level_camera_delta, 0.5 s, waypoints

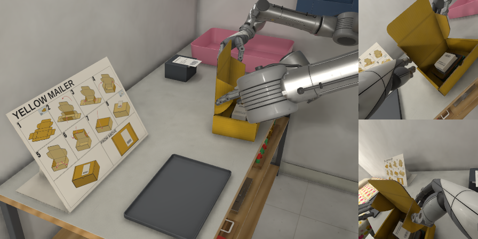R 212 549 1326, 1 57 -82, -98 17 11, 25, tips 15 29 135, 25 70 135, 7 70 136, -11 70 131. L 244 611 1040, -2 100 1, 82 2 -57, 39, tips 30 -105 101, 27 -155 104, 5 -166 110, -19 -157 105. Base. Camera 1512, 1 52 86, 100 -2 0

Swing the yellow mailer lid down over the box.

R488495477500500500479t501511497i500496499m500496499r500495500 L504500508500500500501t500500500i504500500m500501501 B500500500
